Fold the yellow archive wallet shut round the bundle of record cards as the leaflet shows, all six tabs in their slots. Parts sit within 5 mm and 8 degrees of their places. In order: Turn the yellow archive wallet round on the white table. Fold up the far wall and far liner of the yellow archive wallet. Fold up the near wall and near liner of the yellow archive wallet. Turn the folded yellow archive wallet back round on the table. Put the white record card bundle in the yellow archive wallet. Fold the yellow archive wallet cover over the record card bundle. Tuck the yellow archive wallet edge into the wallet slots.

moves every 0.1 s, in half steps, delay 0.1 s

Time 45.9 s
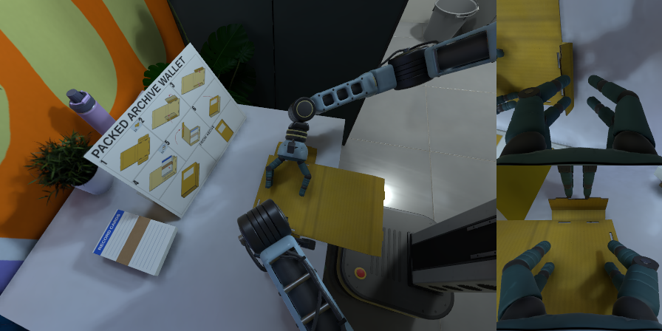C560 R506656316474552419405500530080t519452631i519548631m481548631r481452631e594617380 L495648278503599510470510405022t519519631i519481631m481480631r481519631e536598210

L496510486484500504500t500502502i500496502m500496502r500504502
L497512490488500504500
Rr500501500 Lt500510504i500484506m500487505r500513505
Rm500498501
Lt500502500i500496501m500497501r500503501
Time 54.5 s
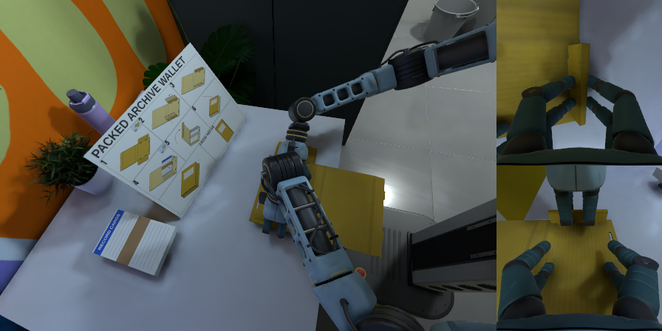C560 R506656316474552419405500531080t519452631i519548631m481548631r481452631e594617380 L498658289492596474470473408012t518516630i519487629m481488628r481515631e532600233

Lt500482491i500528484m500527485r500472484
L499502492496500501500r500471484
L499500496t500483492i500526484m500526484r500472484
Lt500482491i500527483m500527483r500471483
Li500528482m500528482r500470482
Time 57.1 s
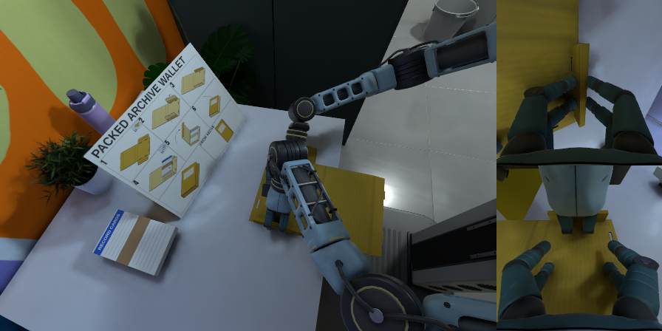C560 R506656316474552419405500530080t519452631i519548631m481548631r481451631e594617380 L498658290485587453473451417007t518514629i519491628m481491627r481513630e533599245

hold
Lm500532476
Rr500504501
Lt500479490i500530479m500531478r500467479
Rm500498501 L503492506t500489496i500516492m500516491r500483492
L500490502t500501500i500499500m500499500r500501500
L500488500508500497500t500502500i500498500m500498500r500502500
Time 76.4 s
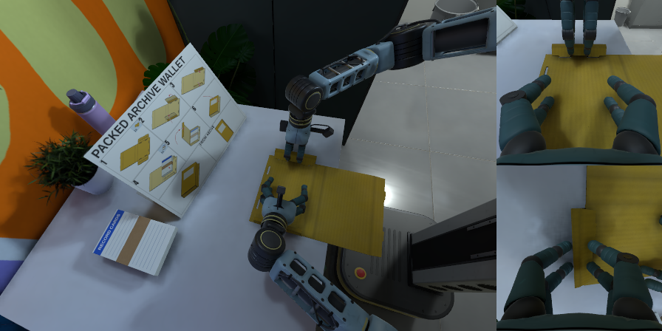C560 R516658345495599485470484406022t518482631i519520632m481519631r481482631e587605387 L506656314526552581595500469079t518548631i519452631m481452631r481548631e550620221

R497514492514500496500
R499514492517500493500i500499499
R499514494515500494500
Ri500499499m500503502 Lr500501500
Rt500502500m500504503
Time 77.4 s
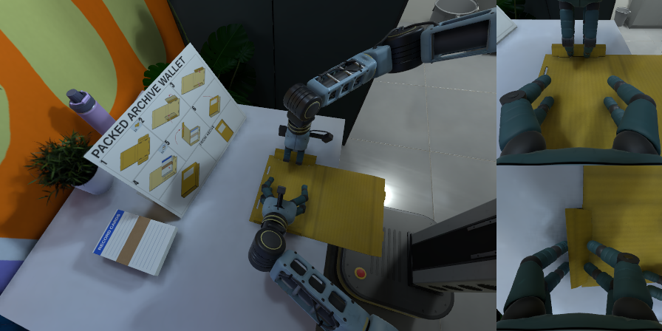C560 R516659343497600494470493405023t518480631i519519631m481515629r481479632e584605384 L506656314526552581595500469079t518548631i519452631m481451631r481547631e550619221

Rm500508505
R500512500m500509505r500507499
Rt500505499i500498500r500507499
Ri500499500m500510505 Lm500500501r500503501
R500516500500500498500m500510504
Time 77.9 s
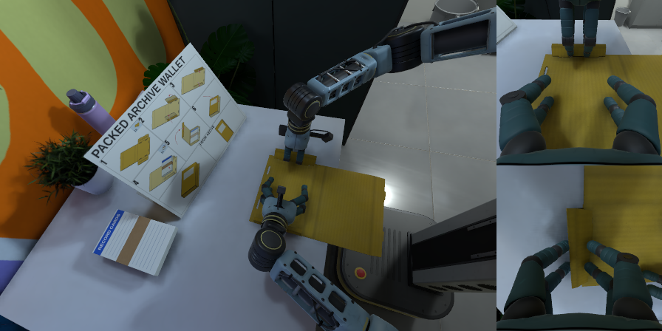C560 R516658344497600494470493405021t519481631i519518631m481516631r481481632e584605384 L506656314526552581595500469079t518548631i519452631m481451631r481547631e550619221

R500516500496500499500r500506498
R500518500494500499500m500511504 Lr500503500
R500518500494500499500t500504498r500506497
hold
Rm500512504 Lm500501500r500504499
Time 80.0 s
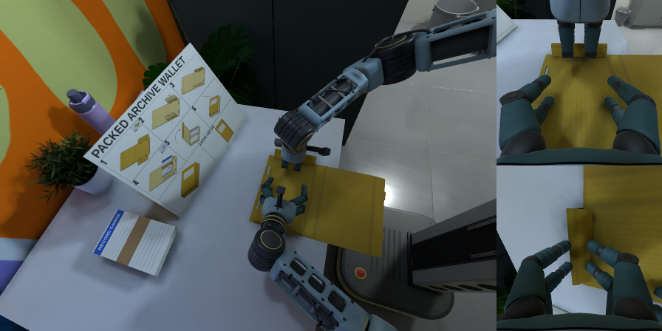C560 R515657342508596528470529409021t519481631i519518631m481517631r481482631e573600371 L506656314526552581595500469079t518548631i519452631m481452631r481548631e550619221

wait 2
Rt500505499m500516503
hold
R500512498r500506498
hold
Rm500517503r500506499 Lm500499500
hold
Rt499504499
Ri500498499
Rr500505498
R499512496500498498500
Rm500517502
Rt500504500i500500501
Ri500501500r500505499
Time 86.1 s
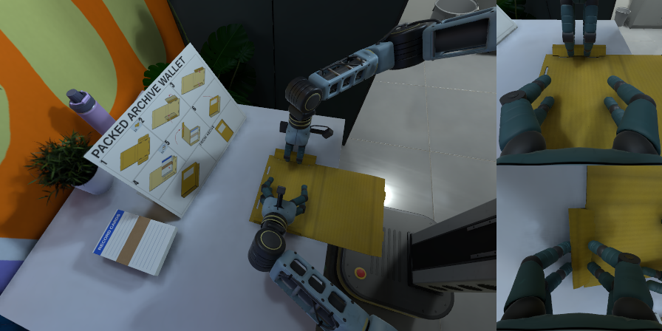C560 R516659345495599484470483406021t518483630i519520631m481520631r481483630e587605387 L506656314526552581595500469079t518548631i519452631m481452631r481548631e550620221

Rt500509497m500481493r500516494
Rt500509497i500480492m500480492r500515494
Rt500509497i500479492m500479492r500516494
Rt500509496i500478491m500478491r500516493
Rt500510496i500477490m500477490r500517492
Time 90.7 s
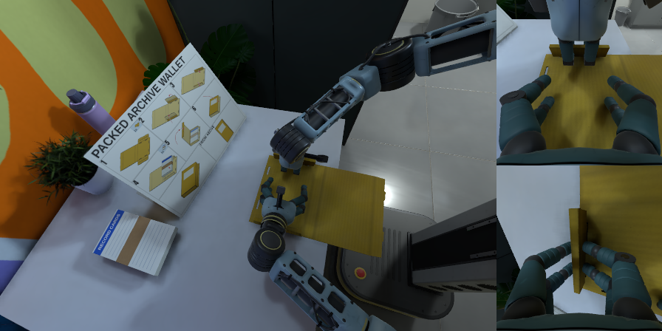C560 R514658340513591539472541413007t518488629i519511628m481511628r481488629e569599363 L506656313526552581595500469079t518548631i519452631m481452631r481548631e550619220

hold
R498492488508500499500 Lr500502500
hold
hold
Lm500494500
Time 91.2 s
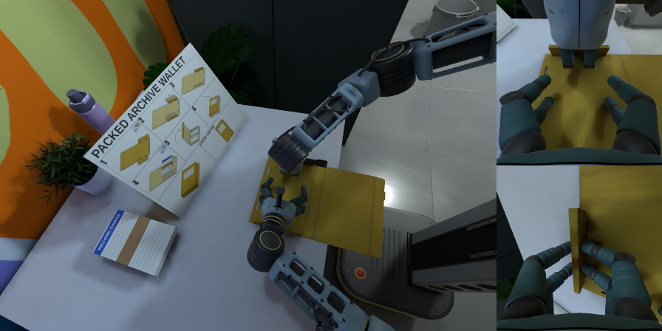C560 R514658340514589544472546416007t519488629i519510628m481511628r481488629e568598360 L506656313526553581595500469079t518548631i519452631m481452631r481548631e550619220

R499492492
R499492494t500523486i500472483m500472483r500536472
R500494498
R500496498500500500500 L504504497
L500482490
R506496499500504500500 L494456471m500495500r500502500
R518498499502512500500 L484434448m500498500
R532500499502522500500 L481428426m500503500r500499500
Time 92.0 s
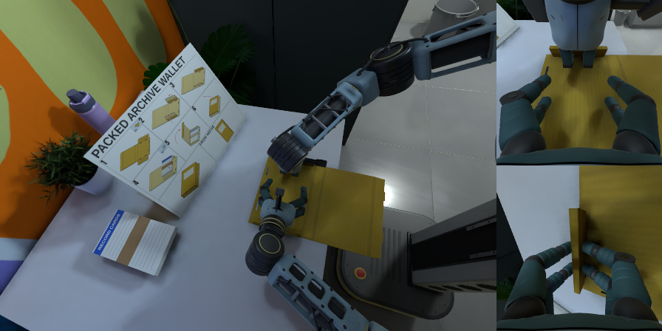C560 R514658340514589543472545415007t519488629i519510628m481511628r481488629e568598360 L505652310526553581595500469079t518548631i519452631m481447631r481549631e550619218

R546500499502534500500e508508513 L477438412500500500500m500505500
R554502496502540500500t500523486i500473484m500472484e509506519 L473454417498492498500t500513500i500487500m500491500r500512500
R556502496502544500500e508502523 L470470436493480495500t500517500i500482500m500485500r500517500
R558502493502546500500e508502523 L471484456487468492500t500516500
R557500491502546498500e507500521 L471490468484460488500
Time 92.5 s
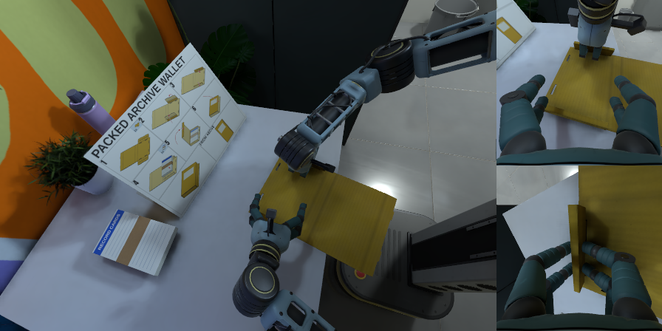C560 R524658338524589538452545425006t519488629i519510628m481510628r481488629e570600365 L499642294521554581597498476105t518561632i519440632m481439631r481561632e550614207

R557500489502546498500i500474486m500473485r500536471e505498519 L472490472482458489500
R554500486502546498500e507498519 L472490472482458489500
R552500484502546498500e505496519 L470490472482458491500
R550500482502546498500e505496519 L470492472484456490500
R548502481501546496500e505494518 L470492472484456490500e498478476
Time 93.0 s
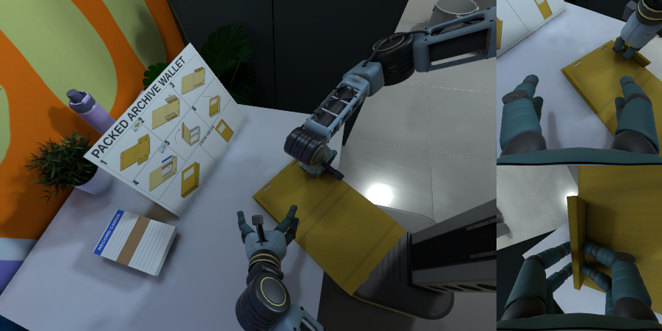C560 R536658334535590528428545447006t519488629i519510627m481510628r481488629e572600371 L491640288500565576599488510112t518566632i519434631m481434631r481566631e552610199

R546502481501548496500e505494518 L470492472482456491500
R543500477499548496500i500475487m500474486e505492518 L470490474482458491500
R541500478500546498500e505492519 L472490474482458491500
R539502476500546498500e505490519 L470490472482458489500
R537502474499546496500e503490518 L470490474482456489500
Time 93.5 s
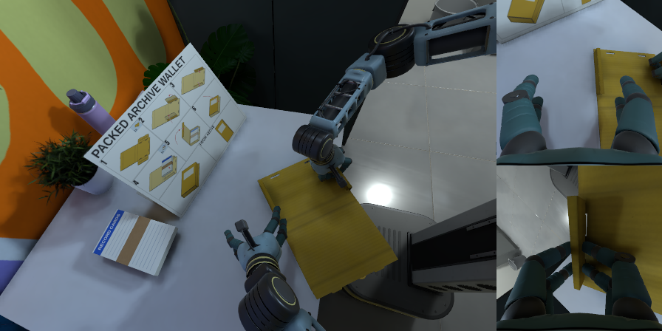C560 R545658329542590514415544472006t519488629i519510628m481510628r481488629e574598376 L484639281483574565589484542112t518566632i519434631m481434631r481566631e551606195

R533500475499546496500t500524485r500537470e504494516 L470492474482456491500
R531500475499546496500e508502515 L470492474482456491500
R528500473499546496500 L470490472482456491500
R526502474499546496500 L470490474482458491500
R522500474499546496500 L470490474482458491500
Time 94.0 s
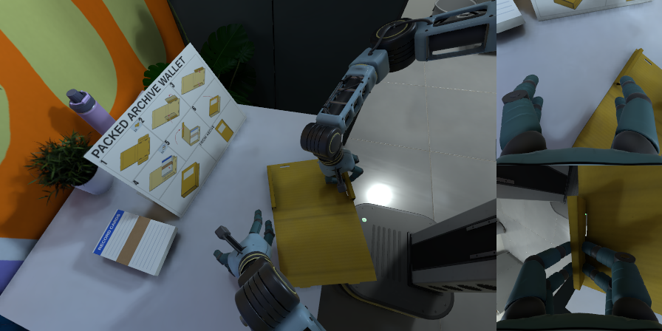C560 R550658324545589501411545498006t519488629i519510628m481510628r481488629e576598379 L477637276472582549572485567112t518566632i519434631m481434631r481566631e548604196

R520500473500546498500 L468492475482458489500
R517502475500542498500i500476488m500475487r500537469 L468490475482456489500
R513502480500536498500 L468490475482456491500
R508500487497526496500t500513493i500487495m500487494r500522487 L468490475482456491500
R505496495t500499500i500499500m500499500r500499500 L468490475482458491500
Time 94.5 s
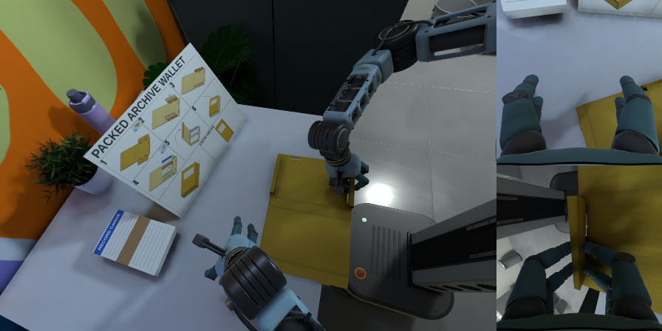C560 R553658318543590488414544525006t519488629i519510628m481511628r481489629e579601382 L470636270467590529547489588112t518566632i519434631m481434631r481566631e543602201

R504492499501506504500t500498500i500502500m500502500r500498500 L470492474480458489500
R504488501504500516500t500497500i500504500m500504500r500496500 L470492474480458489500
R506486499508498527500t500493500i500510501m500510501r500492500 L475492480485464492500
R506488499509498535500t500491501i500513503m500513503r500490501 L486494488
R508492499512498539500i500512503m500511503 L495496495496490499500
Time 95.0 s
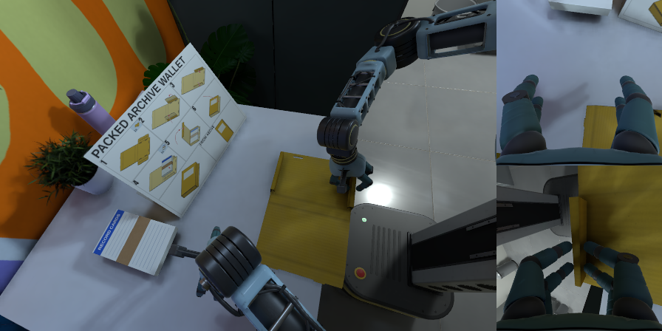C560 R553656318534594489411535529019t519481629i519516628m481516628r481482630e581600384 L463635264468595508519498598112t518566632i519434631m481434631r481566631e537600210

R508494499512500539500t500496501i500507502
R508494499512500539500m500503501
R506492499512500539500
R506474499510500537500t500497500i500504500m500503500r500496500e500482512
R506442499508500529500
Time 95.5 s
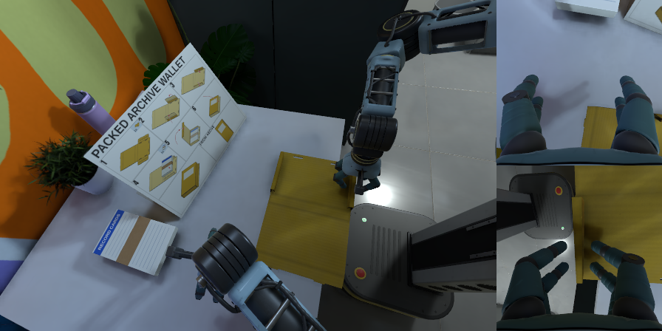C560 R554654318503600499405504530034t519475630i519525631m481525631r481475631e583598388 L463635263468595506517499599112t518566632i519434631m481434631r481566631e536600211

R504432499505500519500m500503500
R504452499503500510500
hold
hold
hold
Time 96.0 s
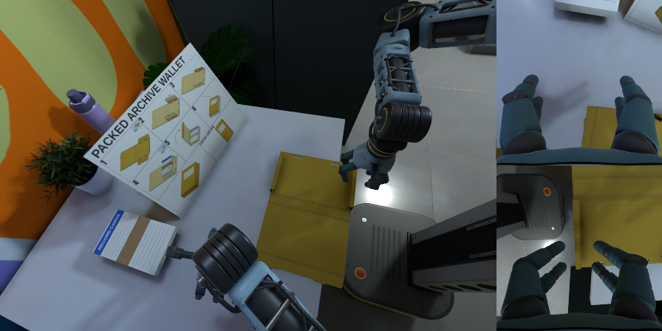C560 R554646318495600501405494530039t519473630i519528631m481528631r481472631e581595389 L463635263468595506517499599112t518566632i519434631m481434631r481566631e536599211

hold
hold
hold
L504498501
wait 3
L502498500
B506504497
B517511492
B529519487
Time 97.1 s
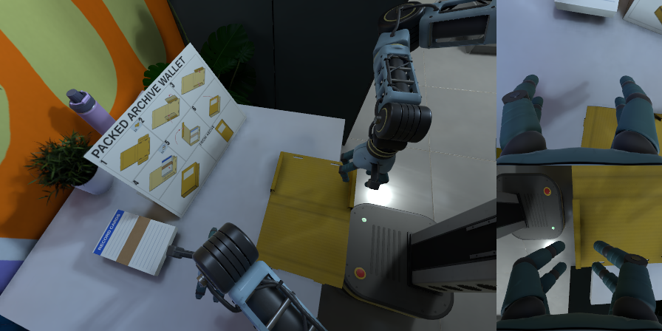C560 R554646318495600502405494531040t519473630i519528631m481528631r481472631e580595389 L463634264468595506517500599112t518566632i519434631m481434631r481566631e535600211

B539526484
B546530481
B549532479
B549532478
B546531479
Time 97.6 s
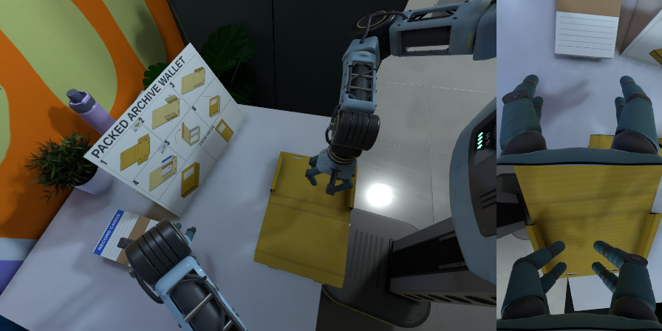C560 R530646316495600502407495537040t519473630i519528631m481528631r481472631e562595385 L436635268469595508523499597112t518566632i519434631m481434631r481566631e506599211

B540527482
R504498501 B531521486
B521513491
B509506496
hold
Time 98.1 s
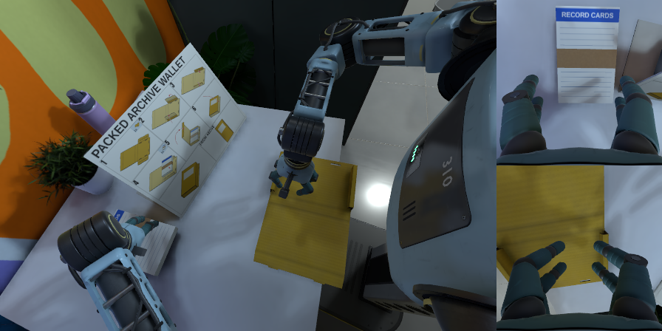C560 R509646315495600502410495542040t519473630i519528631m481528631r481472631e546594383 L411635273470595510529499596112t518566632i519434631m481434631r481566631e478600211

hold
hold
hold
hold
hold
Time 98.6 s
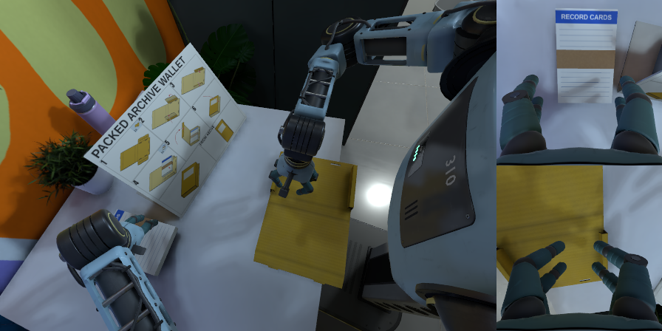C560 R510646315495600502410495542040t519473630i519528631m481528631r481472631e546594382 L413634273469595510529499596112t518566632i519434631m481434631r481566631e479599212

hold
hold
hold
hold
Lt501501499i500498500m500499500r500501499
Lt501508496i500491496m500492497r500508496
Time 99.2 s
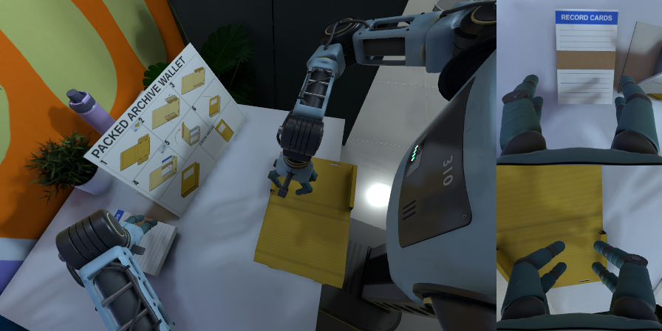C560 R510646315495600502410495542040t519473630i519528631m481528631r481472631e546594382 L412635273469595510529499596112t518566632i519434631m481434631r481566631e478600212

Lt500519490i500482490m500482490r500518490
Lt500525484i500476484m500475484r500525484
Lt500521485i500478485m500478485r500522485
Lm500486489
Li500493494m500493494r500507494
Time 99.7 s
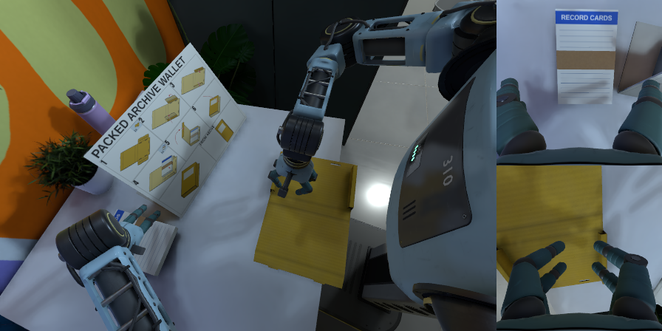C560 R510646315495600502410495542040t519473630i519528631m481528631r481472631e546594382 L412635273469595510529499596112t519593614i519408615m481408615r481592616e478600212

hold
hold
L497514507497500492500t500488508i500512508m500512508r500489508
L492528511495500482500t500487509i500514509m500514509r500487509
L488540516492500477500i500512507m500512507r500488507
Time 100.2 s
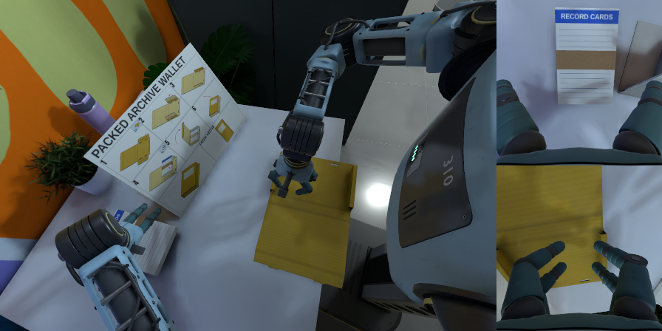C560 R510646315495600502410495542040t519473630i519528631m481528631r481472631e546594382 L412636274472595509529499596112t519589617i519410617m481410617r481590616e478599212

L489544518492500475500t500502498i500498498m500498498r500501499
L489544518492500475500t500495503i500507505m500507505r500491505
L491542518492500477500t500497501i500503501m500503501r500497501
L496544513494500485500t500494504i500512507m500512507r500488507
L499546508t500481508i500532511m500532511r500469511
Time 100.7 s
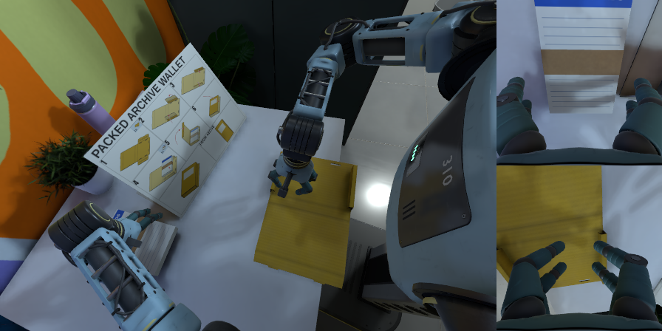C560 R510646315495600502410495542040t519473630i519528631m481528631r481472631e546594382 L409645277490599504529499596112t519580623i519420623m481420623r481579623e475597226

L503540504t500500499i500499499m500499499r500502499
L502530502
L504524501500500500500t500500502i500502502m500505503r500494503
Lt500493505i500496498m500496498r500502499
L502502500t500491507i500497499m500497499r500501500
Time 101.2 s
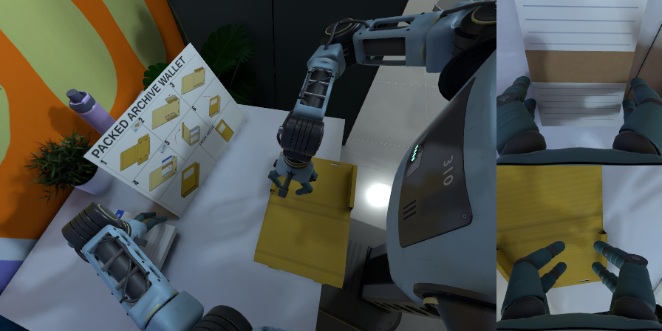C560 R510646315495600502410495542040t519473630i519528631m481528631r481472631e546594382 L409653278492600503529500596112t519575625i519427627m481427627r481573626e475597231

Lt500500499i500499500m500499500r500501500
Lt500490503i500519507m500519507r500482507
Lt500477505i500539510m500539510r500461509
Lt500467506i500552506m500552507r500448506
Lt500468506
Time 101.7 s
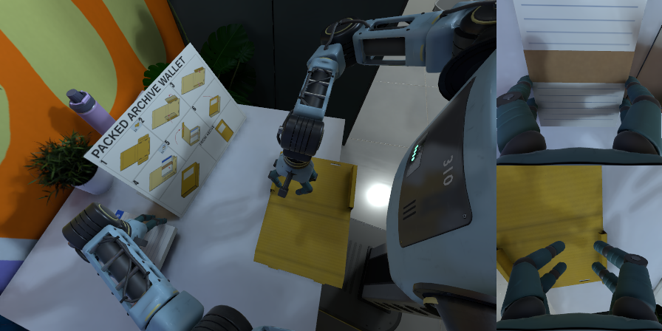C560 R510646315495600502410495542040t519473630i519528631m481528631r481472631e546594382 L409653278492600502529500596112t519568629i519429628m481428627r481569628e475597231

Lr500452505
hold
Lt500470506i500549506m500549506r500453505
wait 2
L502496500
L502490500
L502476500
L506462499
L518446495i500548506m500548507r500454506
L535436491
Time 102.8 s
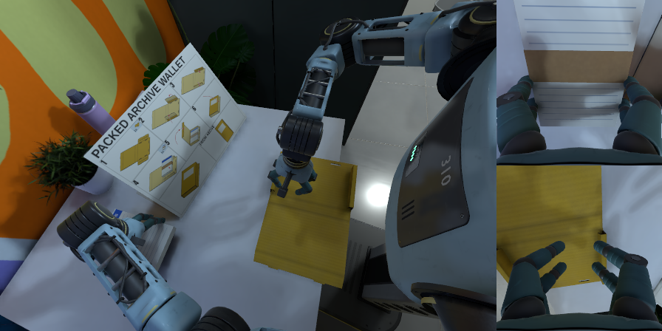C560 R509646315495600502410495542040t519473630i519528631m481528631r481472631e546594382 L410648278492600502529500596112t519568629i519429628m481428627r481569628e475597229

L558444483
L581458476e516520429
L595474472e525526421
L597486469e527524425
L572494479
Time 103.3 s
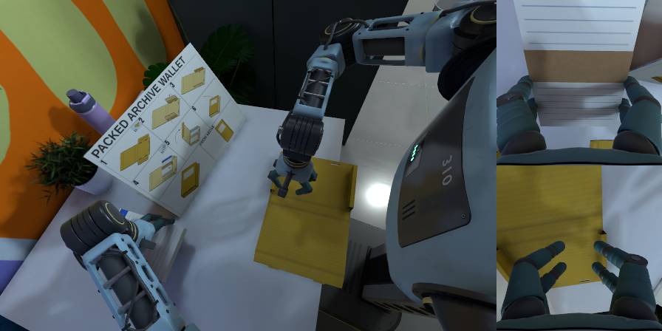C560 R510646315495600502410495542040t519473630i519528631m481528631r481472631e546594382 L423640274491600503529500596112t519568629i519429628m481428627r481569628e477600218

hold
hold
hold
L504496499
hold
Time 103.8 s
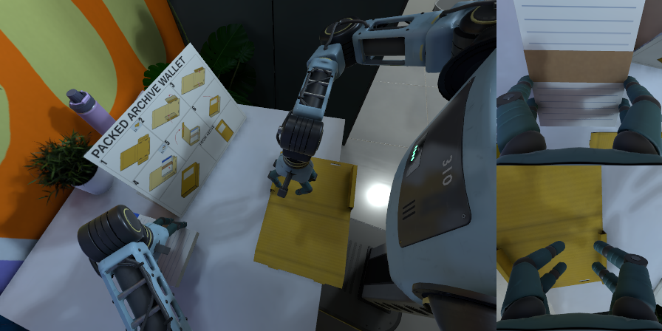C560 R509646315495600502410495542040t519473630i519528631m481528631r481472631e546594382 L429640272492600503529500596112t519568629i519429628m481428627r481569628e480602211

Lt500469506i500547506m500547507
B497499501
B487495506
B474489512
B461484517
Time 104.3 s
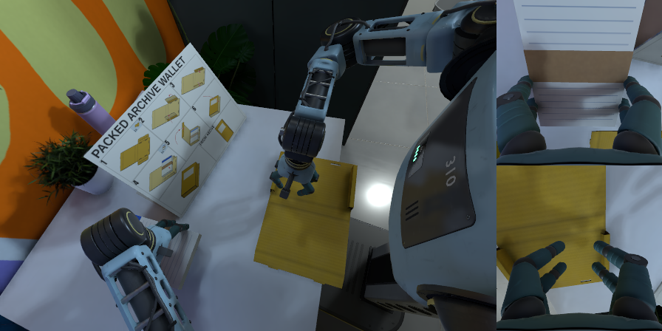C560 R514646314496600502409495541040t519473630i519528631m481528631r481472631e550594382 L434641269493600502527500596112t519568629i519429628m481428627r481569628e487602209

L512490500501500504500 B452480521
B447478523
B447478524
B450479523
B457482520
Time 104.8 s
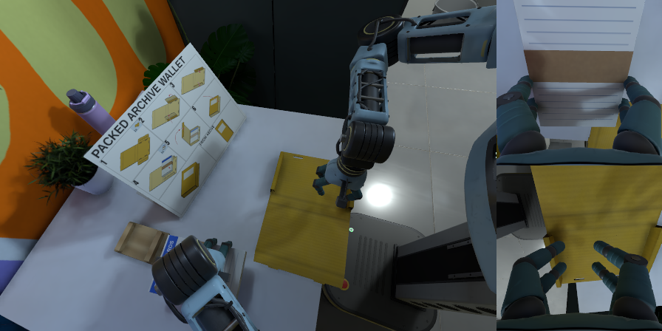C560 R539646308495600502406494534040t519473630i519528631m481528631r481472631e567594379 L464640257491600502520500598112t519568629i519429628m481428627r481569628e516602202

B466486515
B479491509
Lt500468506i500546506r500455505
hold
hold
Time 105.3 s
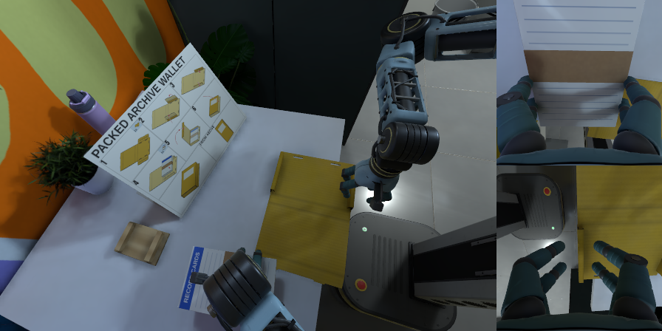C560 R552646306495600501405494530040t519473630i519528631m481528631r481472631e578594378 L479640253491600502516500599112t519568629i519429628m481428627r481569628e536602200

hold
hold
hold
hold
hold
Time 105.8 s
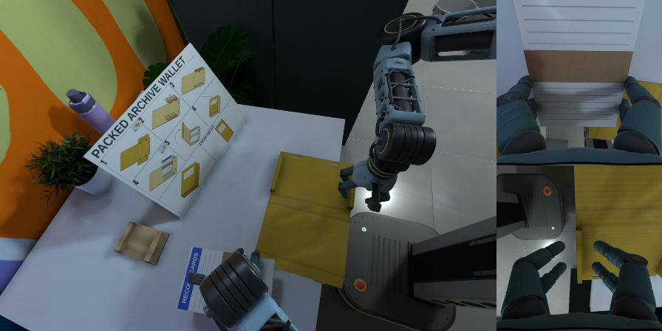C560 R551646306495600502405494530040t519473630i519528631m481528631r481472631e578594378 L478640252491600502516500599112t519568629i519429628m481428627r481569628e536602199

R493496537486500504500t500492500i500508500m500508500r500493500 L527500530
R487490573471498506500t500480500i500520500m500520500r500481500 L553502559500504502500
R481486604461498510500r500481500 L575504582
R481486614457498511500t500487500i500514500 L580504591500506500500
R477486615457498511500 L580506591500506500500
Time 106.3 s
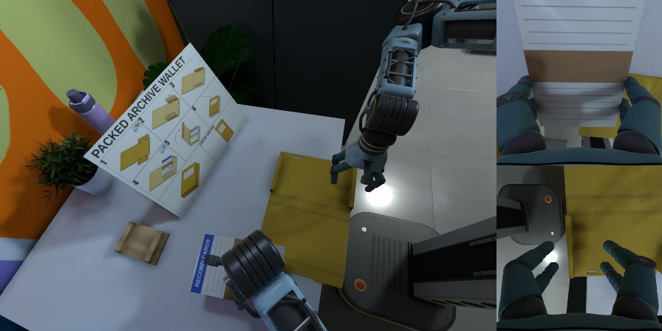C560 R549644317492599486405496530073t519455631i519544631m481544631r481456631e589592389 L486641262491600502518500598112t519568629i519429628m481428627r481569628e537605202

R477488613457498511500m500503500 L578506589500506500500
R475488613457500511500 L578508587
R477488613457500512500 L578506589500506500500t500467506i500545506m500546507e502518554
R475486613457500512500 L578506589e503516558
R475486613457500512500 L578506589502506500500e503514560
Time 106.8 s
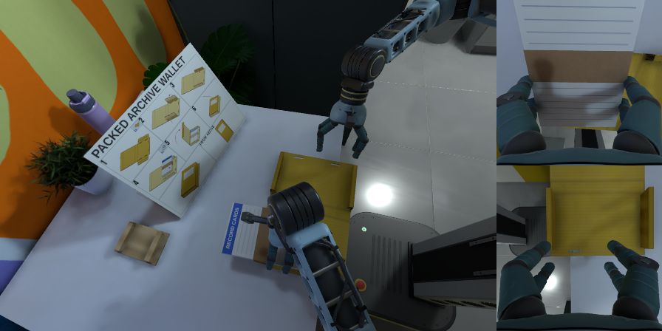C560 R543642343485587453404499529079t519452631i519548631m481548631r481452631e619582402 L504644283491600501522501598112t519568629i519429628m481428627r481569628e538611215

R474486611457498512500 L578508587502506500500
R477488605459498512500 L578508587
R484490571471498508500 L578506587502506500500
R493494537485500506500 L580506587
R498496510 L580506587502506500500
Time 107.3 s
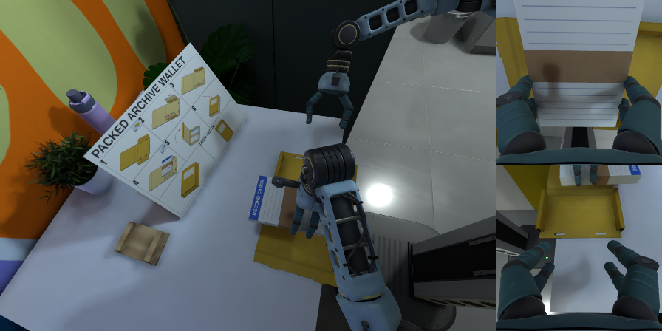C560 R539639361480571433404500529079t519452631i519548631m481548631r481452631e624581403 L518646300492600502525500597112t519568629i519429628m481428627r481569628e539613226

L580506585
R501498496500500500500 L578506587500506502500e522496578
L573504582e521494574
L553502559502504502500e516494552
hold
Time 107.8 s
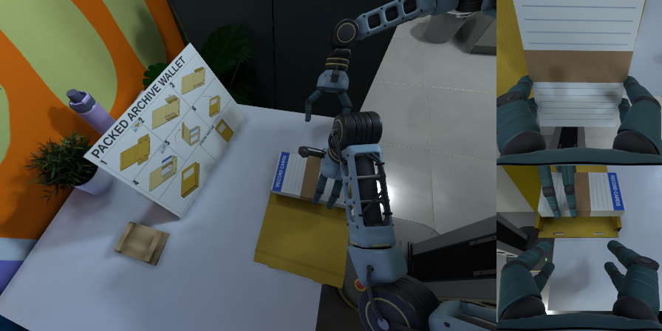C560 R538639362479570432404500529079t519452631i519548631m481548631r481452631e624581403 L534648318492600501528501596112t519568629i519429628m481428627r481569628e544614242

hold
hold
hold
Lt500466506m500545507r500456506
hold
hold
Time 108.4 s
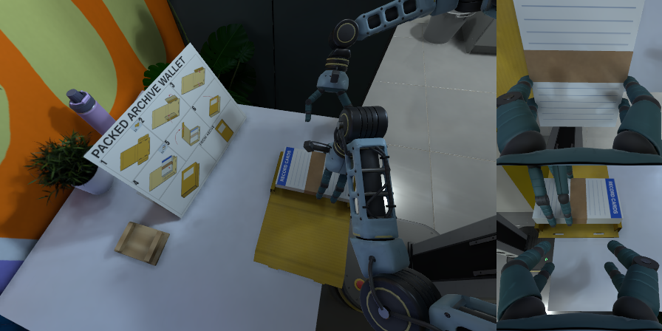C560 R538639362479570432404500529079t519452631i519548631m481548631r481452631e624581403 L536648321492600503529500596112t519568629i519429628m481428627r481569629e545614245

L499496496
hold
hold
hold
L503510495
L503522495
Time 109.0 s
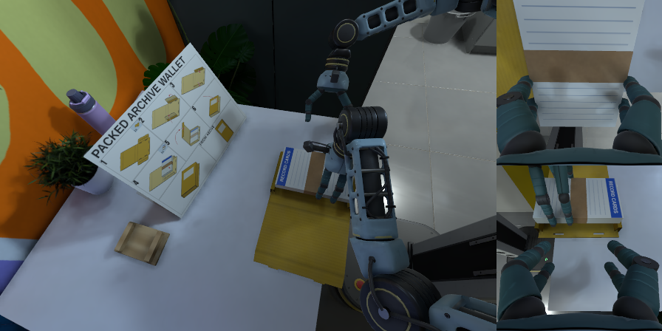C560 R538639362479571432404500529079t519452631i519548631m481548631r481452631e624581403 L536648320492600503529500596112t519568629i519429628m481428627r481569629e545614245

L503530495
L502530498t500465506
L502528498
L502526498
L502522498
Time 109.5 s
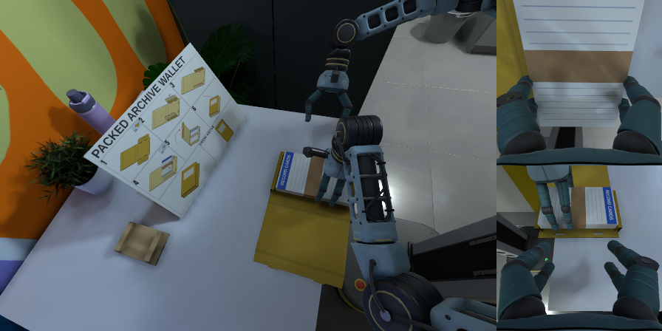C560 R538639362479571432404500529079t519452631i519548631m481548631r481452631e624581403 L537655320492600502529500596112t519568629i519429628m481428627r481569629e547616244

L502520498
L502516498
L502510498
L502504498
hold
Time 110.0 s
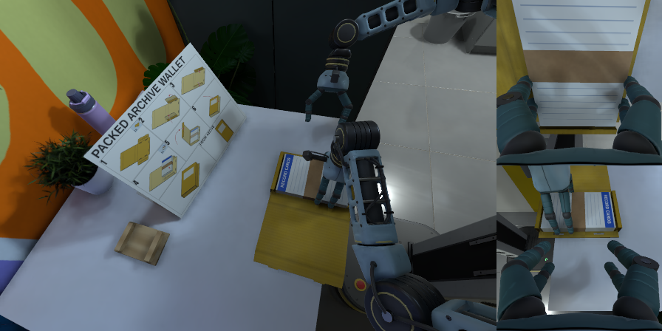C560 R539639361479571432404500529079t519452631i519548631m481548631r481452631e624581403 L537658320492600503529500596112t519568629i519429628m481428627r481569629e548617243

Lt500464505m500546506r500456505
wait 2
L499506496t500482505i500523507m500523507r500478506
Lt500501500i500501500m500501500r500501500
Lt500503500i500498499m500498499r500503500
Lt500504499i500497498m500497498r500504499
Lt500512493i500489493m500489493r500511493
L502502498t500512492i500485491m500485491r500511492
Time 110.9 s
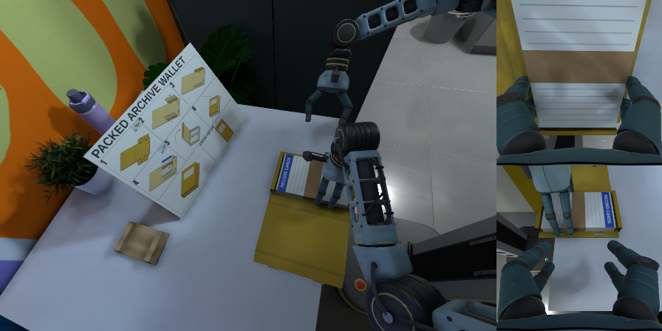C560 R539639361479571432404500529079t519452631i519548631m481548631r481452631e624581403 L536659320492600503529499596112t519571628i519426626m481425625r481573628e548617243

Lt500509494i500491494m500490494r500508494
Lt500501499i500499499m500499499r500502498
L502490498i500506503m500506503r500498501
L502476498t500497502i500506504m500507505
L502456498m500505503r500498502
